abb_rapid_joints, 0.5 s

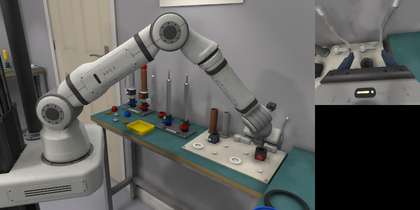R joints 13 51 88 -102 -34 64, 778 -39 55, 57 43 -70, 60 -80 0, 84. Torso joints 419. Camera 223 -719 499, 18 92 -35, 98 -20 0
MoveAbsJ [12.9,51.0,88.0,-101.5,-34.1,64.2], vmax, fine, tool0;
g_MoveTo 84.3;
Set_torso [419.3];

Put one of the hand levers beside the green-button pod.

MoveAbsJ [11.8,53.6,85.6,-100.5,-33.3,64.1], vmax, fine, tool0;
